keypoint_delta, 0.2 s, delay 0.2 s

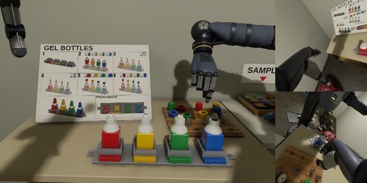R 223 220 639, 0 100 -1, -10 -1 -100, 14, tips 15 26 125, 15 67 126, 6 43 75, -10 41 65, -22 39 59. L -179 29 284, 0 100 0, 75 0 -66, 96, tips 15 12 123, 21 -106 124, 4 -106 125, -13 -107 122, -28 -104 102. Base. Camera 351, 1 31 95, 100 -2 0

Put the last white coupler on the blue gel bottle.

R559520574497501506505501496t500500500i500500500m500500500r500500500l500500499 L500500500 B500500500
